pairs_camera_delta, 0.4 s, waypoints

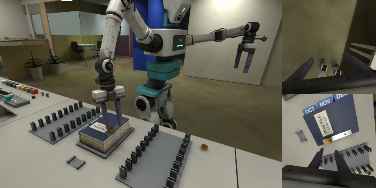R -121 137 658, 10 96 25, 85 -21 49, 46. L 683 -173 1009, -1 93 38, -14 37 -92, 128. Base. Camera 512, 1 -93 -38

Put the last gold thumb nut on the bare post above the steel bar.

R: position x=+147 y=+44 z=-21 rotation rx=-23.6 ry=-9.0 rz=-10.3 grip=-1 | L: position x=+0 y=+0 z=+0 | base forward=+0 left=+0 turn_left=+0.0
